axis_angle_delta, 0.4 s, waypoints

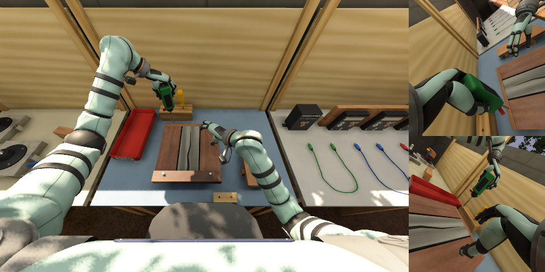R 420 -12 992, 29 34 -90, 72 54 44, 64, tips 12 1 104, 18 78 105, 3 78 105. L 550 156 1097, -3 -2 -100, -43 90 0, 36, tips 13 -14 105, 17 -62 105, 3 -63 105. Base. Head 0 52. Camera 90 1 1456, 58 0 -81, 0 -100 0

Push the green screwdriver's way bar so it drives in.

right position: 1.1 2.4 -1.3; rotation: -0.30 0.50 -0.81 17.2; gripper: 6.4; thumb: 0.0 0.0 0.0; index: 0.0 0.0 0.0; middle: 0.0 0.0 0.0
left position: 4.4 3.7 -0.4; rotation: 0.02 0.00 1.00 25.8; gripper: 2.1; thumb: 0.2 -3.3 -1.1; index: 0.0 2.1 -0.7; middle: 0.0 1.2 -0.4
head: 0.1 -0.1
